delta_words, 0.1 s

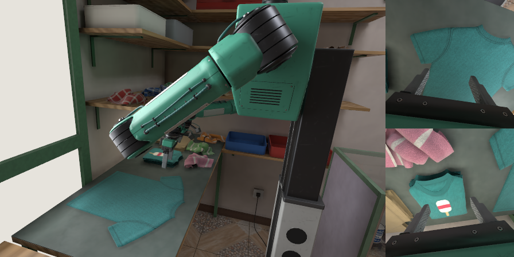R -74 443 1192, -34 93 11, -28 1 -96, 85. L -97 433 918, -13 99 2, -17 -1 -99, 84. Base. Camera 1387, 1 28 96, 100 -5 0

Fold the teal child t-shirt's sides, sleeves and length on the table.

R left 28 down 18 near 12 tipaway 1 tipleft 3 close 5 L down 12 away 9 tipaway 1 ccw 3 tipleft 3 close 4 B500500500
